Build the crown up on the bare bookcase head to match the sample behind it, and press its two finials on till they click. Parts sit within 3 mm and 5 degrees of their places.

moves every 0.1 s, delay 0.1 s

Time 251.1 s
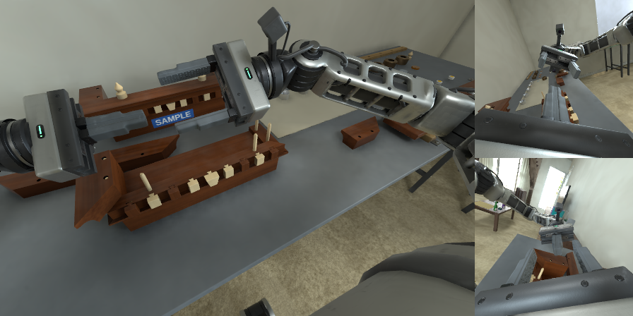C546 R473542314408508462464443574066e591552314 L463548315591500541535550421000e380564231 E476546

hold
R503501499502499499500 L498501497500501502500
R508503498504497497494 L496503493501502505540
R514506496507495494500 L493505486502503510540
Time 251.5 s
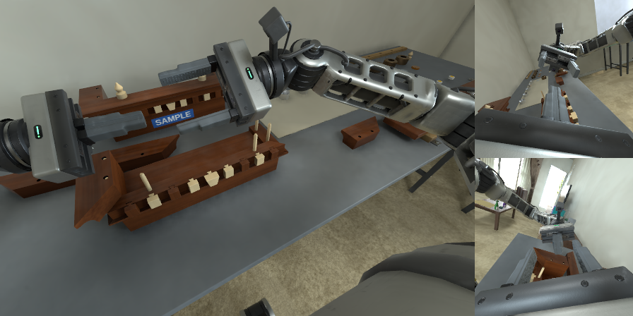C546 R475543314409511460462442572060e592551314 L462549314592503539532552421002e379562230 E476546

R520508495510493492500 L491506480503505515540
R525510494512490490500 L488508475503508518527
R528512493513488488500 L486510472503509520500
R530513493514487488500 L485510471504510521500
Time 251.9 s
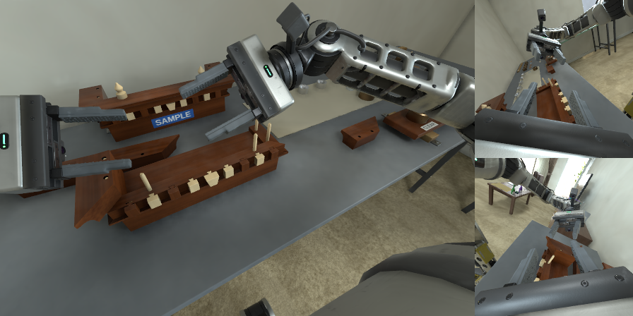C546 R485547311418532452444438554060e595546312 L457553304592525531509561421061e375554224 E476546

R531512493514487489500 L484510471504511521500
R530512495513486489500 L484510471503512520500
R529512496513485488500 L483509471502512520500
R527511499512485488500 L483509471502513520500
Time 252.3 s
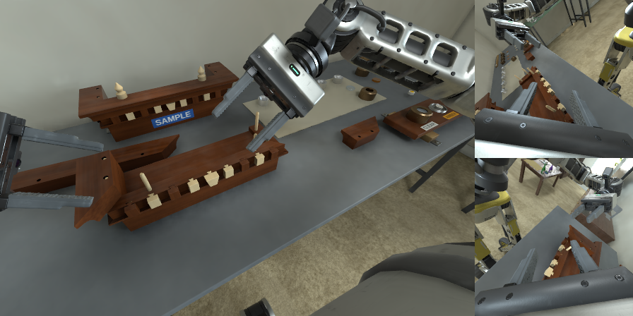C546 R499552309437555445424441527060e597543312 L449557291584552517476563426061e372547219 E476546

R526511502512485489500 L483509472502514519500
R527512503511484489500 L482508475502515518500
R528511502510483489500 L481508477501516518500
R530511499510483489500e498493503 L480508477500516517500e500490503
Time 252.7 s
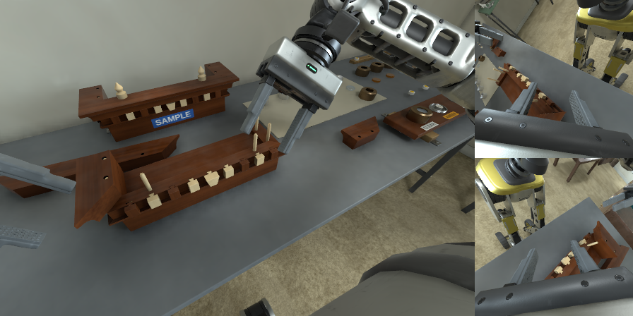C546 R511557310461573444412452498060e594541314 L441561279568574502444553437061e372543218 E476546

R533510497509483488500 L480508477500516517500e499490501
R535509495508483488500 L480508475499517517500
R535510494508482489500 L480508472498517516500
R535510493507482489500 L481507470498517515500
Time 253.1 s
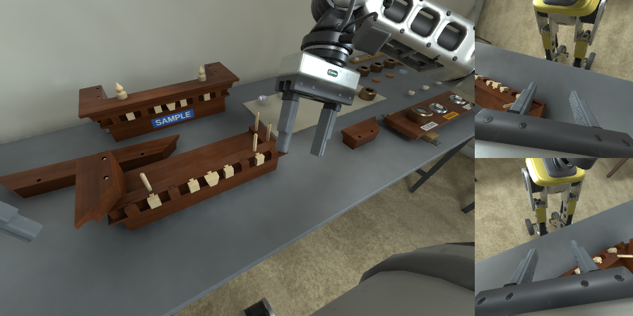C546 R526562308489585448410470469060e596539313 L432564268546588487419535454061e371540217 E476546

R535509492506482488500e505494496 L481506468497518515500
R533508491505483488500e508482493 L482506468496517514500e501497499
R531507491505484489500e511473490 L484505469496516513500e499497494
R529506490504485490500e510473489 L485504470496515512500e499493492
